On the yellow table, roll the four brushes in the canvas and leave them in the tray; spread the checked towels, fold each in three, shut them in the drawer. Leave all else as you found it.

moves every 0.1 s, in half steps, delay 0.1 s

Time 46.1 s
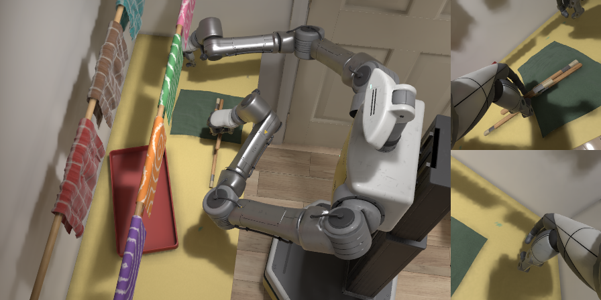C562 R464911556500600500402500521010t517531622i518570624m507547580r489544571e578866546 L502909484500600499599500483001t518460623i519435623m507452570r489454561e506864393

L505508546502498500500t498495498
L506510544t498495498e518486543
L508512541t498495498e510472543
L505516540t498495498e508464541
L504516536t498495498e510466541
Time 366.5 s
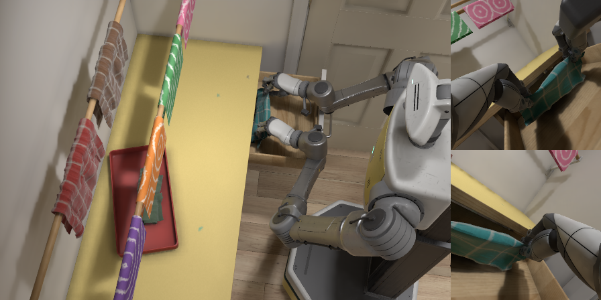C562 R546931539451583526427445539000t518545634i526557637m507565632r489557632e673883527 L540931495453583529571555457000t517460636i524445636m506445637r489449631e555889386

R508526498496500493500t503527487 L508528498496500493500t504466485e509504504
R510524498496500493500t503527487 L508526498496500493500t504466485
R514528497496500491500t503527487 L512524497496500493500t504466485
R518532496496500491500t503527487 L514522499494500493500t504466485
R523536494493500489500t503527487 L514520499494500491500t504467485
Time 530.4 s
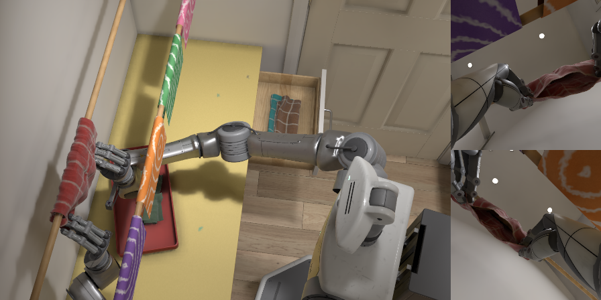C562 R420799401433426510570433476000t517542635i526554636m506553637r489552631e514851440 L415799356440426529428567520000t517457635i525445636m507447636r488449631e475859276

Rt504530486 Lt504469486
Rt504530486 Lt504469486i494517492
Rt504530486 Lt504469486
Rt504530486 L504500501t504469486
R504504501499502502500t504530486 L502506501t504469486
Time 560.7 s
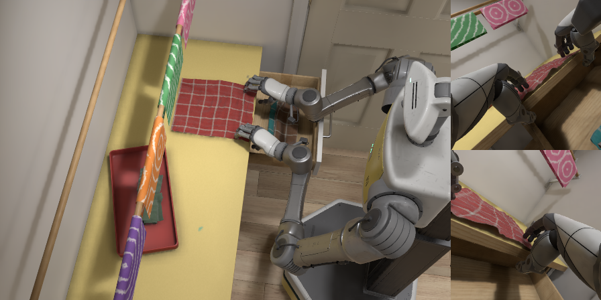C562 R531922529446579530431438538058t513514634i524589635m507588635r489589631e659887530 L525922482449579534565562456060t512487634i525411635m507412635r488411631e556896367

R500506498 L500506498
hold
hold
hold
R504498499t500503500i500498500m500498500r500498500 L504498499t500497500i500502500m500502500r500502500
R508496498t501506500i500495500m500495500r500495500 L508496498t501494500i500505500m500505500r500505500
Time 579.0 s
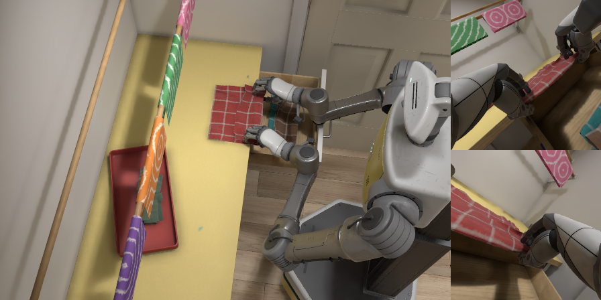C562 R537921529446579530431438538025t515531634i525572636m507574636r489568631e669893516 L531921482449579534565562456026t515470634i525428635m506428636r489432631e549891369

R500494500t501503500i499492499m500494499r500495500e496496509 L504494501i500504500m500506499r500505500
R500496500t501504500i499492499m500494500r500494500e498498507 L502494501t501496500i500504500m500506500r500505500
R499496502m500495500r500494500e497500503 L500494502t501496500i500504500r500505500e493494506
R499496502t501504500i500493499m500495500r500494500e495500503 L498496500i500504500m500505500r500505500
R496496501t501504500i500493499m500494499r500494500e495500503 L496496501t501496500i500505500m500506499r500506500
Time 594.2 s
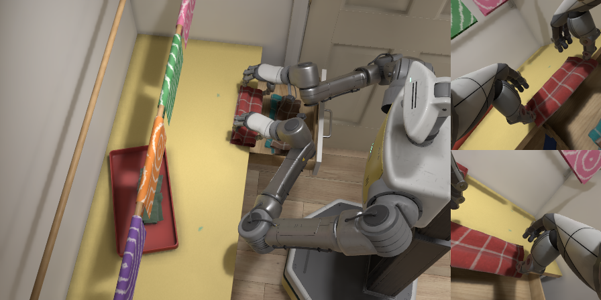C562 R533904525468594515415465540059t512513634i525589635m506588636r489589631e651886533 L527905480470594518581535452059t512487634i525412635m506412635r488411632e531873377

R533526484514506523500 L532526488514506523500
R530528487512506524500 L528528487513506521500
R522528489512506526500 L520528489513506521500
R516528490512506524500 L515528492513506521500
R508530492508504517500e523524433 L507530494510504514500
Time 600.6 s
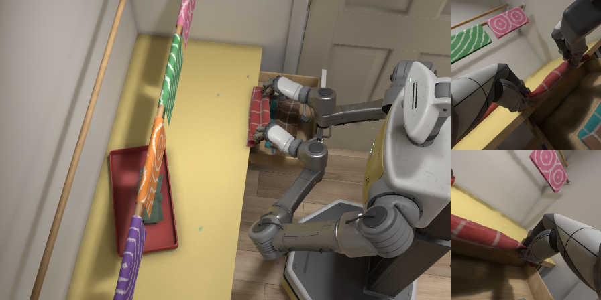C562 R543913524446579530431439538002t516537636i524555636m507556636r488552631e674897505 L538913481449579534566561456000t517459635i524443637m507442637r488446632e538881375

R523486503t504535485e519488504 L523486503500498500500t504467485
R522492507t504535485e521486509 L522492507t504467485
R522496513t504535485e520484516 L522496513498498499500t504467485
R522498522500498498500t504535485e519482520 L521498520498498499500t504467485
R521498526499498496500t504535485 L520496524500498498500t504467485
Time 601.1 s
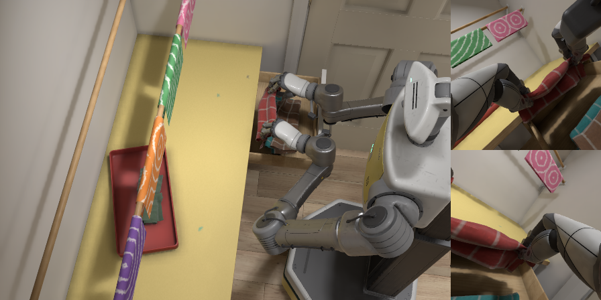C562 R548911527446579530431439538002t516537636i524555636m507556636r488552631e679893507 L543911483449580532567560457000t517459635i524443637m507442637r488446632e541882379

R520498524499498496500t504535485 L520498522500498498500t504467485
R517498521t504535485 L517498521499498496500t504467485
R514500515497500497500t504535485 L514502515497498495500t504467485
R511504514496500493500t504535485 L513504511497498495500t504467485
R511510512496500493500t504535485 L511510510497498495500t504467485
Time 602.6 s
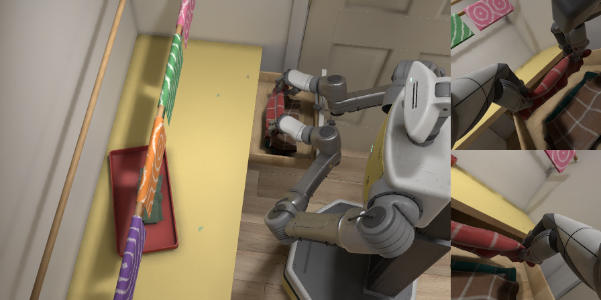C562 R556922535458588522422453542002t516536636i523555636m507555635r488552631e684885516 L551921491460589524576547455000t517459635i524443637m507442637r488446632e551887388

R502502500500500498500t504535485 Lt504467485
Rt504535485 Lt504467485
Rt504535485r501496498 Lt504467485
Rt504535485 Lt504467485
Rt504535485 Lt504467485
Rt504535486r500497498 Lt504467485
Rt504535486 Lt504467485
Rt504535486 Lt504467485
Rt504535485 Lt504467485
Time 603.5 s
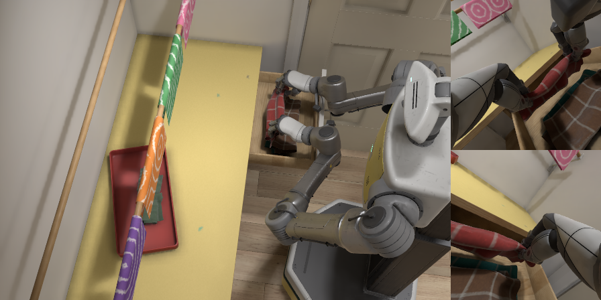C562 R556923535460589522422454542002t516536636i523554636m507555635r489552631e684885517 L551923491461589523576546455000t517459635i524443637m507442637r488446632e551887388

Rt504535485r500498499 Lt504467485
R502500500t504535485 L501500498500500498500t504467485
R506504501497500497500t504535486 L506504499497500497500t504467485
R508508500497500495500t504535486e501486520 L510508498497500495500t504467485
R510510500496500493500t504535486e501486520 L512510497497500495500t504467485
R512512499496500493500t504535485e501488514 L512514497497500495500t504467485
R514514499496500493500t504535485e502490510 L512516497497500495500t504467485
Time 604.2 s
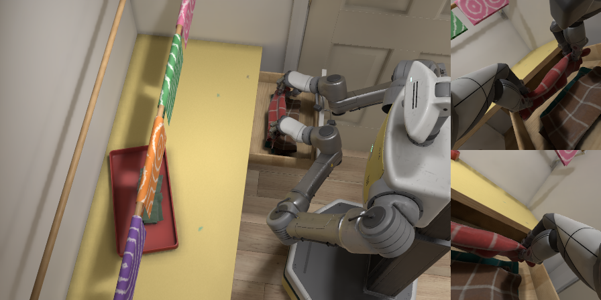C562 R558925535463591520420458543002t516536636i523554636m507555635r489552631e684883519 L553925491464591521578542454000t517459635i524443637m507442637r488446632e552888388

R514516499499500494500t504535486e504492507 L514518497496500493500t504467485
R514518499497500495500t505535486e504494507 L516518496496500493500t504467485
R516518496496500493500t505535486 L516518496496500493500t504467485
R516516496496500493500t505535486 L514516497497500495500t504467485
R514514497497500495500t505535486 L514514497497502495500t504467485e503500503
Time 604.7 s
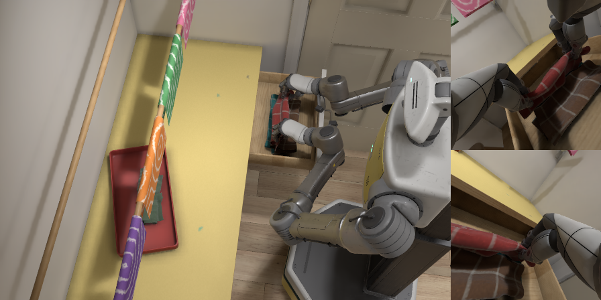C562 R562930534469593517418464544002t516536636i523554636m507555635r489552631e685881521 L557930491470594518581535452000t517459635i524443636m507442637r488446632e555889389

R512512497497500495500t505535486 L514512497497502495500t504467485
R512510497496500493500t505535486i497482492 L514512497494500493500t504467485
R512508499496500493500t505535485 L512510497494500493500t504467485
R512506499496500493500t505536485 L512508497496500493500t504467485
R510504498499500494500t505536485 L509506496497500495500t504467485
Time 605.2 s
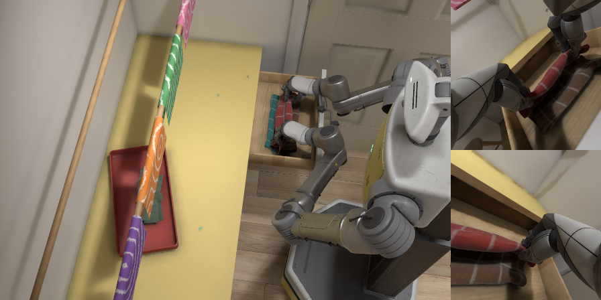C562 R565934534474596514416470545002t516536636i525554635m507555635r489552631e686879523 L560934490475596515582529451000t517459635i524443636m507442637r488446632e557890389

R507504496499500494500t505536485 L509504496497500495500t504467485
R506502499t505535485 Lt504467485
Rt505535485 Lt504467485
Rt505535485 Lt504467485
Rt505535485 Lt504467485
Rt505535486 Lt504467485
Rt505535486 Lt504467485
Rt504533487i496484493m499493496r500499499 Lt504470487i497518493m499510495r500501500
Rt502517493i500500499m500504499r500509501 Lt501486494i500504498m499499498r500491501
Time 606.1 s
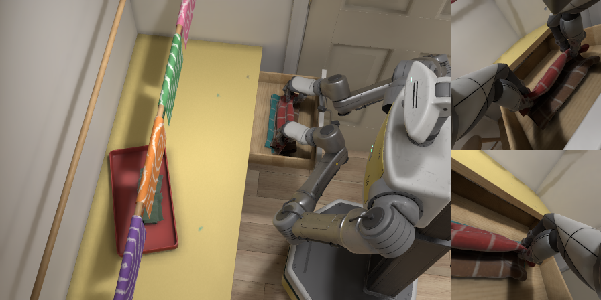C562 R567935534477596513415474545002t516536636i525554636m507555635r489552631e686878525 L561935490478597513583526450001t517459635i524443636m507442637r488446632e558891390

Rt499495498i501519502m500517500r500518501 Lt498509498i501483501m499487499r500477501
Rt497483499i500525500m500521500r500522501 Lt497521499i500476499m499482499r501474500
Rt496478500i499522499m500517499r500522500 Lt496525500i500476498m499478499r501485498
Rt498485500i499514498m500512500 Lt497516500i500487498m500486499r500492498
Rt499495500i499505499 Lt499505500m500494500r500497499
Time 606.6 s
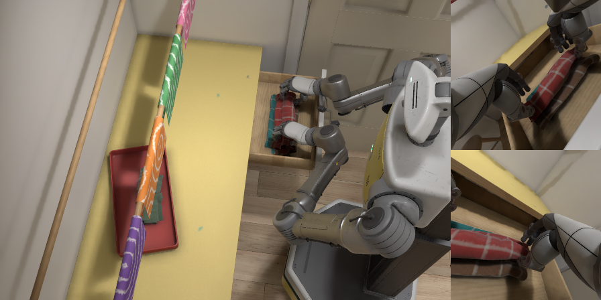C562 R567935534477596513415474545040t514521634i525579636m507578635r489579632e686878525 L561935490478597513583526450043t514479634i525420635m506421635r489421632e558891389

Li500500501
Rt500501500 Lt500499500
Li500501500
hold
R501498498
R503498497 L503498497
hold
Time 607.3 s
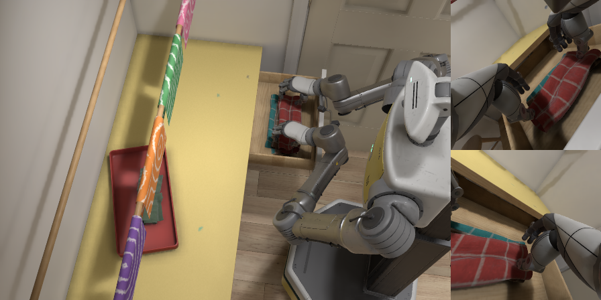C562 R567935534477596513415474545046t514520634i525582635m507582635r489583632e686878525 L561935490478597513583526450046t513481634i525419635m506418635r489418631e558891389

R503496497498500499500 L506498499500500498500
R506496499 L506498499
R506496499500500498500 L506496499500500498500
R507496496500500498500 L507496496500500498500
R507496496 L507496496
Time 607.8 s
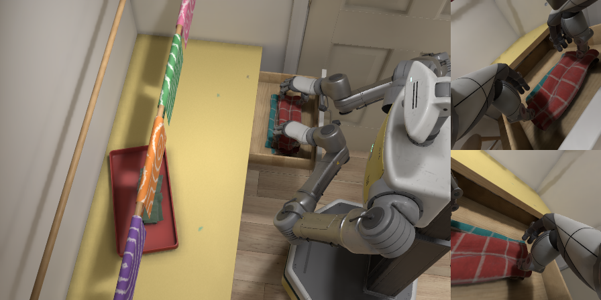C562 R568935534478597512415475546046t514520634i525582635m507582635r489583632e687877526 L563934490479597513583524450046t513481634i525419635m506418635r489418631e558891390

R508496498500500498500 L508496498498500499500
R508496498499500496500 L508496498498500499500
R510496498497500497500 L510496498497500497500
R510496498497500497500 L510496498499500496500
R510494498499500496500 L510494498499500496500
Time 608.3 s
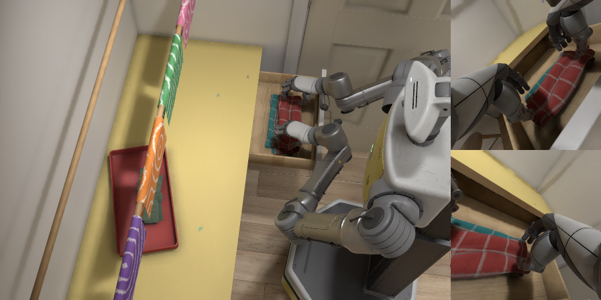C562 R570934534481598510414478546046t514520634i525582635m507582635r489583632e687875527 L565934490482598511584521450046t513481634i525419635m506418635r489418631e559891390

R510492498499500494500 L510494498497500497500
R510492498 L510494498497500495500
R512492497497500497500 L512492497
R512492497 L512492497500500498500
R509490496499500496500 L512490497500500498500e500496508
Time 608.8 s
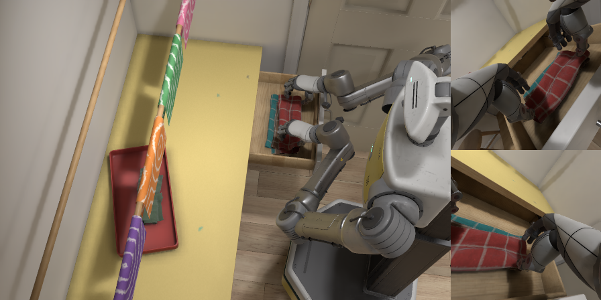C562 R572933533484598508413482547046t514520634i525582635m507582635r489583632e688872529 L567933489485598509584517449046t513481634i525419635m506418635r489418631e560892391

R507490496 L508490498
R506486499 L505486497
R504482499500500502500 L503482497
R503476497501500504500 L503478497500500502500
R503472497503500503500e506486507 L501472498501500504500
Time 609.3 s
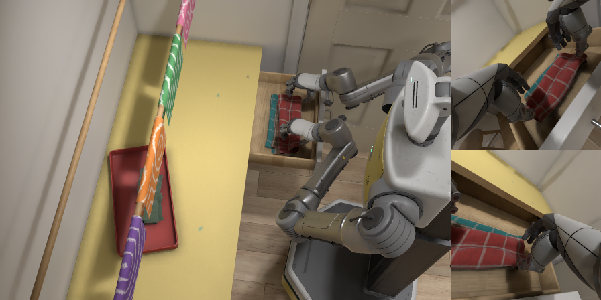C562 R574930533485598508413483547046t514520634i525582635m507582635r489583632e689869531 L569930489486599509585517449046t513481634i525419635m506418635r489418631e560891391

R501468498503500505500 L500468498503500505500
R500466498504500509500 L500466498506500509500
R498464499507500511500 L498466499507500513500
R493462498507500513500 L495462497507500513500
R489460498507500513500 L491458498507500513500e483486508
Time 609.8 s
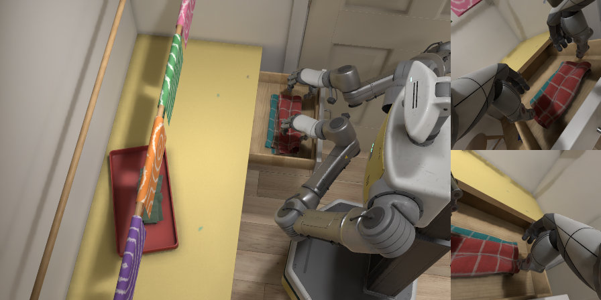C562 R573921533478597512415475546046t514520634i525582635m507582635r489583632e692867530 L568921489479597513583525450046t513481634i525419635m506418635r489418631e559890392

R487456499508500515500 L487456499507500513500e480484509
R487460499507500513500 L487462499507500511500
R493478498 L494478499
R500492498
hold
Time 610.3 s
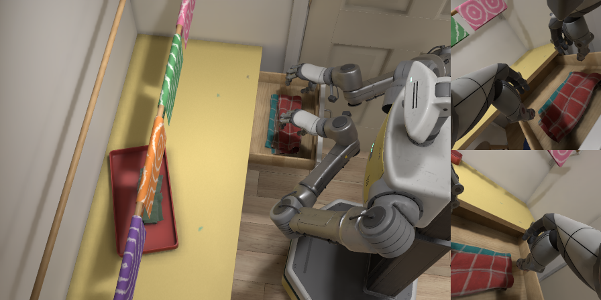C562 R570913534470594517417465544046t514520634i525582635m507582635r489583632e693869527 L565913489471594518581534451046t513481634i525419635m506418635r489418631e555887393

hold
hold
R512490491500498500500t500503500i500498500m500497500r500497500 L498490490500498502500
R527482483t501505500i500496500m500495500r500495500 L496482482503498503500
R545474475500498500500i500496500m500495500r500494500e542466488 L493472471504498507500
R558472468500496500500t501504500i500496500m500495500r500495500e555458479 L489466464504498509500
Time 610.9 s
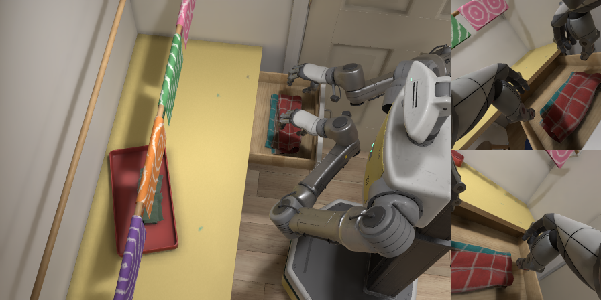C562 R573912532469594516417465544041t514522634i525580635m507579635r489580632e696867527 L564912488470594518581535452046t513481634i525419635m506418635r489418631e555887392

R563476464t500501500i500499500m500499500e562458467 L486464460504498509500
R565484464500496502500t501510498i500495499m500497499e567462453 L488466460504498507500
R567494463503494505500t500501500i500498500m500499500 L488468460504498507500
R572504464504492509500t500506499i500497500m500498500 L488470460506498509500e493506473
R573512462505492511500t501512497i499493499m500495499 L486472458504496509500e506516466
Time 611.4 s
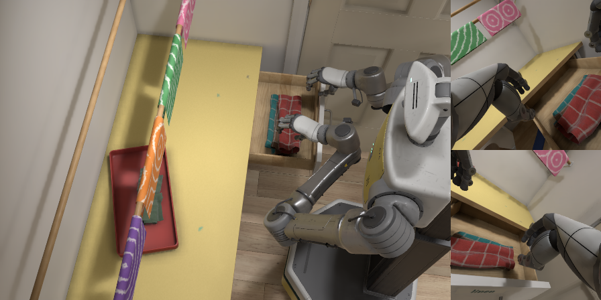C562 R589907524467593516416464540028t515530633i525574635m507574635r489575632e713857516 L561903479463591521579542455046t513481634i525419635m506418635r489418631e550887387

R573516462505492511500t500499500i500500501m500499500 L488476458504496507500e516524463
R570520465505492511500t499494502i500502501m500502501 L487478456503496505500e519526460
R562524469505492513500m500503501 L485478456501494506500e523526459
R555534471506494517500t499496501 L485480454501494506500e526526461
R548546470508494523500 L485480456501494506500e526526461
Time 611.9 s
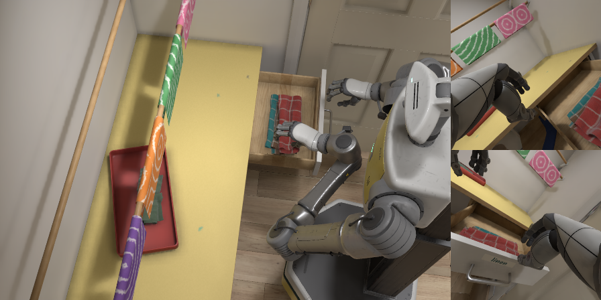C562 R606911515457588518418453532030t515528634i525574636m507574635r489575632e728854476 L557897468457588523577548459046t513481634i525419635m506418635r489418631e553892376

R543556471508494527500 L485482454503494505500e527524459
R533560474508494527500e425550376 L485482454503494505500e529522456
R521558483506494523500e450538446 L484486452501496506500e530522454
R508552492505496519500e471532489 L485486454501496506500e532522453
R501546496503498514500e483526508 L484486452501494504500e534520453
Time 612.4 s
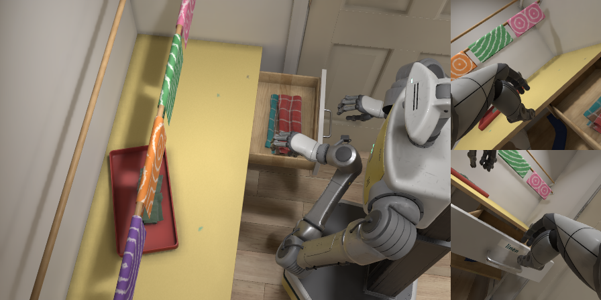C562 R615924509438576521428435524031t515527634i525574636m507574635r489575632e712868435 L553892456453585523577553464046t513481634i525419635m506418635r489418631e560898365

R497540497504498509500e492520518 L484486450503494503500e536518452
R493538498504498507500e495518522 L486488450503494505500e537516450
R492534500502498508500e495518524 L486492450501494506500e539516449
R492526500501498506500e495516522 L488494458501496504500e533512457
R492518500501500504500e497512515 L491496469501498504500e525508467
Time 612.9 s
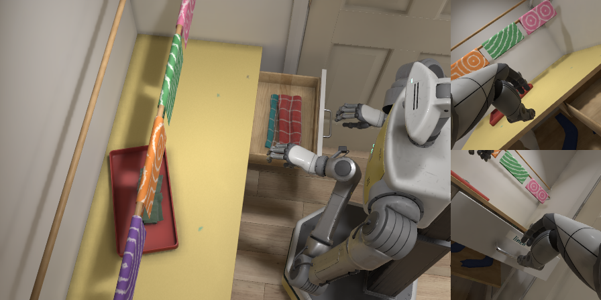C562 R614935508430568522435427520031t515527634i525574636m507574635r489575632e709874438 L549889443448583522576556468046t513481634i525419635m506418635r489418631e569903352

L494498485
R498502500500500500500 L499498494500498502500
hold
L500500500
hold
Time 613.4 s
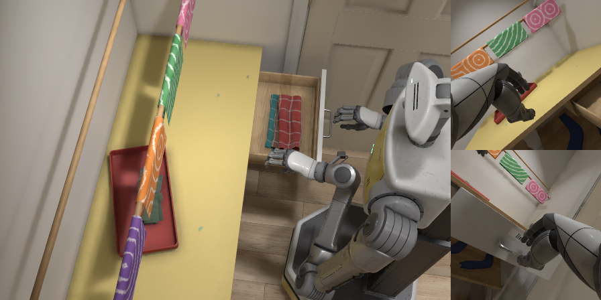C562 R613937509429566522437425520031t515527634i525574636m507574635r489575632e709875440 L547888439447582521576558469046t513481634i525419635m506418635r489418631e573904348

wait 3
L500500500
R498500500
L500500500
L500500500
hold
hold
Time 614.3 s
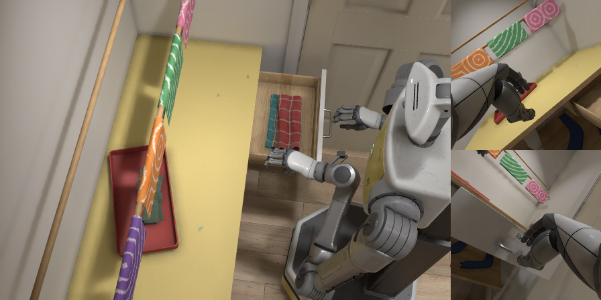C562 R613937509429567522436425520031t515527634i525574636m507574635r489575632e708875441 L547888440447582521576558469046t513481634i525419635m506418635r489418631e573904348

R498502499
R492508502
R486512503
R484514504
R484516504
R484514504
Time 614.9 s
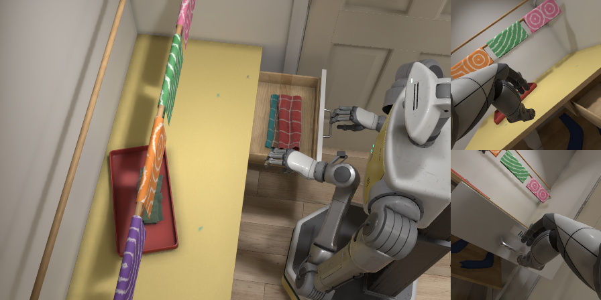C562 R610940509429567522437425520031t515527634i525574636m507574635r489575632e707878442 L547888440447582521576557469046t513481634i525419635m506418635r489418631e573904348

R486514503
R486512503
R488510503
R491510504
R492508502
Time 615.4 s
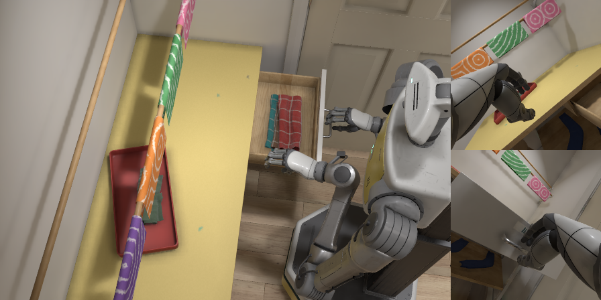C562 R607944510429567522437425520031t515527634i525574636m507574635r489575632e704881443 L547888440447582521576557469046t513481634i525419635m506418635r489418631e573904348

R494504501
hold
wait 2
Rt501504500i500495500m500496500r500496500
Rt501506500i500494500m500495500r500494500
Ri500493500m500495500r500494500
